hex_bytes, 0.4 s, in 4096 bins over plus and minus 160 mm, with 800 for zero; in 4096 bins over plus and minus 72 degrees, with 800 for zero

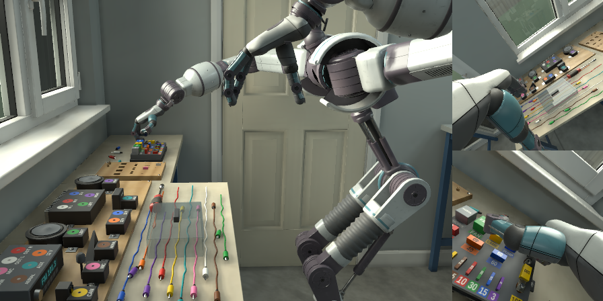R -354 445 1888, -2 100 0, -100 -2 -4, 0, tips 116 60 78, 27 76 136, 9 54 93. L 85 117 921, 0 100 0, 100 0 -1, 119, tips 22 14 152, 30 -130 154, 6 -130 154. Base. Camera 487, 0 25 97, 100 0 0

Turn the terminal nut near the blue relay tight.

80A81480480C811594FFB800800800800800800800800800800800800800800800000800800800800800800800800800800800800
